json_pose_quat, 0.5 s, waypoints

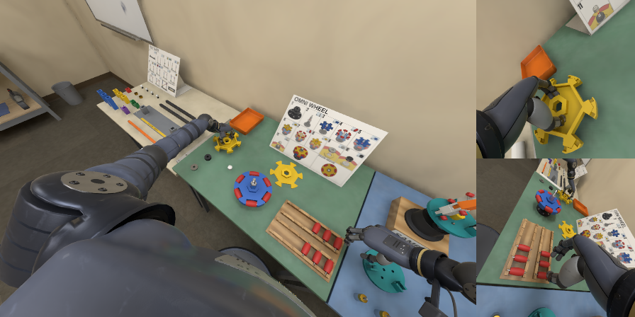R 336 -253 977, 0 0 -100, 48 88 0, 30, tips 15 24 124, 24 70 125, 7 69 125, -10 40 66, -21 39 60. L 636 388 832, 0 -1 -100, -96 29 0, 43, tips 15 -19 124, 23 -77 125, 6 -77 125, -10 -40 63, -21 -39 57. Base. Camera 116 35 1522, 51 28 -81, 47 -88 0
{"right": {"position": [0.336, -0.253, 0.977], "rotation": [0.001, 0.245, 0.969, -0.001], "gripper": 0.030, "thumb": [0.015, 0.024, 0.124], "index": [0.024, 0.070, 0.125], "middle": [0.007, 0.069, 0.125], "ring": [-0.010, 0.040, 0.066], "little": [-0.021, 0.039, 0.060]}, "left": {"position": [0.636, 0.388, 0.832], "rotation": [0.004, 0.596, -0.803, 0.004], "gripper": 0.043, "thumb": [0.015, -0.019, 0.124], "index": [0.023, -0.077, 0.125], "middle": [0.006, -0.077, 0.125], "ring": [-0.010, -0.040, 0.063], "little": [-0.021, -0.039, 0.057]}, "base": [0.000, 0.000, 0.000]}

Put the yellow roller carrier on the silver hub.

{"right": {"position": [0.335, -0.253, 0.977], "rotation": [0.002, 0.245, 0.969, -0.001], "index": [0.024, 0.069, 0.125], "middle": [0.006, 0.069, 0.125]}, "left": {"position": [0.588, 0.333, 0.914], "rotation": [0.002, 0.553, -0.833, 0.002], "gripper": 0.028, "thumb": [0.016, -0.038, 0.120], "index": [0.022, -0.064, 0.123], "middle": [0.006, -0.065, 0.122], "ring": [-0.010, -0.040, 0.059], "little": [-0.021, -0.039, 0.053]}}
